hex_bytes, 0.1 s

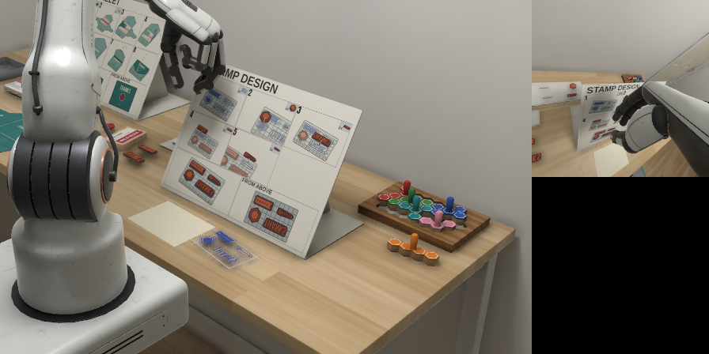R -145 543 1481, -11 99 0, 99 11 2, 19, tips 21 46 176, 34 87 178, 9 87 178, -14 57 94, -31 55 84. Base. Camera 802, 1 46 89, 100 -2 0

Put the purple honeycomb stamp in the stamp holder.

82C70C8B8818814892DC6800800800800800800800800800800800800800800800800800800
